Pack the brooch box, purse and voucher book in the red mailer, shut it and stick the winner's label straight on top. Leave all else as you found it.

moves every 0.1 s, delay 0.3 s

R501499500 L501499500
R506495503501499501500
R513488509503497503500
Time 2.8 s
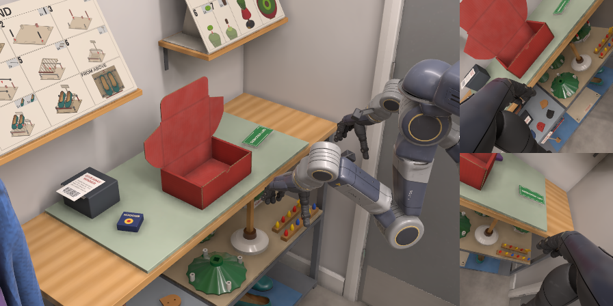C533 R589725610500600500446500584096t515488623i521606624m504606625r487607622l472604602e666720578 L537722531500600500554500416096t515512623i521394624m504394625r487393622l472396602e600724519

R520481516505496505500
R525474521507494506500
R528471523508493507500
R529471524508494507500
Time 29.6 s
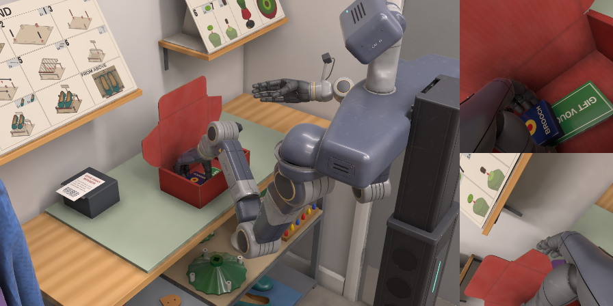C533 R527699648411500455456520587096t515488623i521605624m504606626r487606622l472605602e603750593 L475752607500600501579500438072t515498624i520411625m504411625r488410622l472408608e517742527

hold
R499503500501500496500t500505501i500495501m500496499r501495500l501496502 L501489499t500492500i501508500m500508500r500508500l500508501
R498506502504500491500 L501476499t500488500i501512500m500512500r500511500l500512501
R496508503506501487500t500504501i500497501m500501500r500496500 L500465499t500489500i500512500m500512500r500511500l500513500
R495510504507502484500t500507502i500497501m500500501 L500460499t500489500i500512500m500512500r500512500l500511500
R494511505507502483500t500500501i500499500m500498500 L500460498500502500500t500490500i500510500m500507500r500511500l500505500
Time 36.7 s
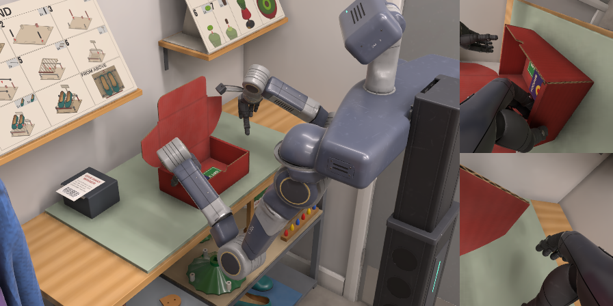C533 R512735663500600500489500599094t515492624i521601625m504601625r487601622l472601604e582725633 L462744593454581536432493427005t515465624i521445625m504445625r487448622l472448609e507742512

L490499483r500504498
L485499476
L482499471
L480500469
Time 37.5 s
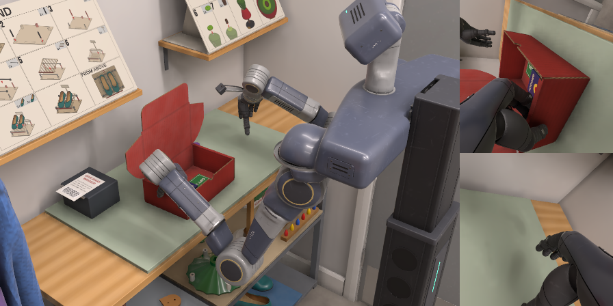C533 R512735663500600500489500599094t515492624i521601625m504601625r487601622l472601604e582725633 L451744576454581536432494427005t516464624i522444626m503446625r487449622l473449609e505743506

R465504494 L479499467
R457506494 L479499467i499511496
R454506493 L480500468
R453506493e465478493 L480500467
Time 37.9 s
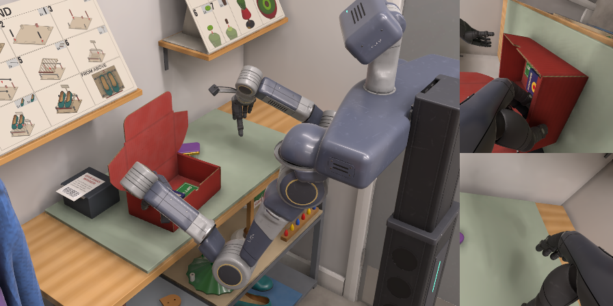C533 R500737662500600500489500599094t515492624i521601625m504601625r487601622l472601604e575722632 L441744560454581536432494427005t516464624i522443626m503446625r487449622l473449609e502741503

R453506493 L480499467t499487496i499510497
R454505493 L480499469i499511496
R454505493 L484500475
R457505494 L489500481
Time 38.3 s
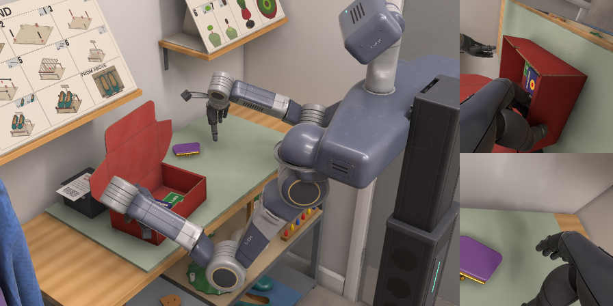C533 R482740660501600500489500599094t515492624i521601625m504601625r487601622l472601604e560713629 L432744547454581536432494427005t516464624i522443626m503446625r487449622l473449609e497739499

R466504496 L494499489
R475503497
R488501498
hold
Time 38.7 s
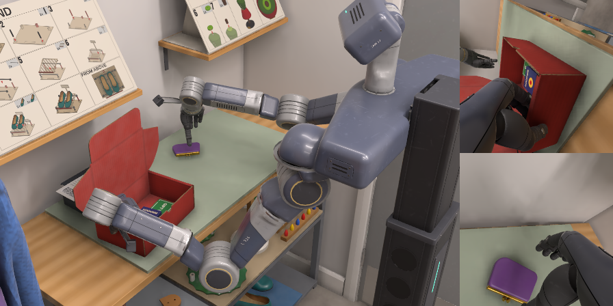C533 R463742657501600499489501599094t515492624i521601625m504601625r487601622l472601604e544701619 L427744539454581536432494427005t516464624i521443626m503446625r487449622l473449609e494736496

R502499501
hold
hold
Lt498487495m501503499r501502499
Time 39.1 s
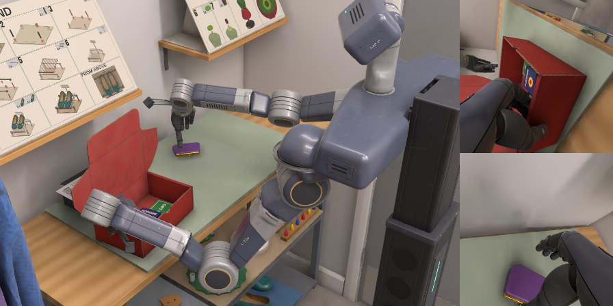C533 R459743657500600500489500599094t515492624i521601625m504601625r487601622l472601604e541697616 L427744539454581536432494427005t516464624i521443626m503446625r487449622l473449609e494736496

hold
R503499500 L502499501
R504499501 L503499502
hold
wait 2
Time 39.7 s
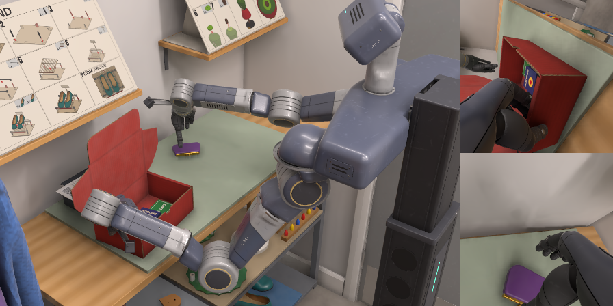C533 R459743657500600500489500599094t515492624i521601625m504601625r487601622l472601604e541698616 L427744539454581536432494427005t516465624i521443626m504446625r488449621l473449609e494736496

R503506499500497500500t500504500i500496500m500496500r500497500l500502499
R504512498500494500500t500504501i500497501m500499500r500495500l500496502
R504516498500494500500t500509502i500495501m500497501
R504518498500494500500t500502500i500499500m500499500l500498501
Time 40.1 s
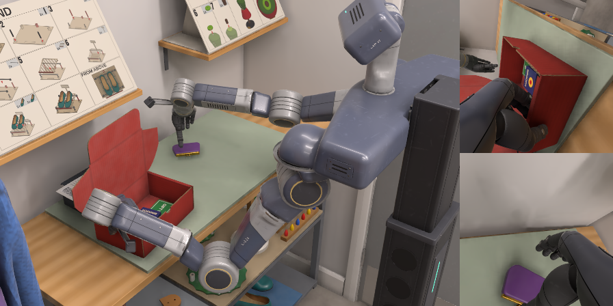C533 R460744657500600500487500599092t515493624i521600625m504600625r487601622l472601604e542699617 L427744539454581536432494427005t516465624i521443626m504446625r488449621l473449609e494736496

R503517498t500506500i500496500m500497500l500499501
R502514500t500510501i500495501m500496500
R501510500t500498499i500500499m500499500l500502499
R502507500i500502499l500499500
